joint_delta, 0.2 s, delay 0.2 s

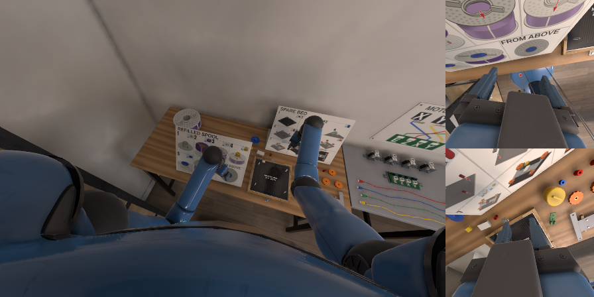R joints 11 32 68 0 -100 18, 615 -324 993, 0 0 -100, -49 -87 0, 40. L joints -23 -3 123 1 -111 -4, 393 78 1019, 13 -7 -99, -46 -89 0, 92. Torso joints 817. Base. Camera 99 11 1728, 53 9 -85, 16 -99 0

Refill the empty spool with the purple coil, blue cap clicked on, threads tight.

R581484475503541033500 L500500500499500500500 B500500500
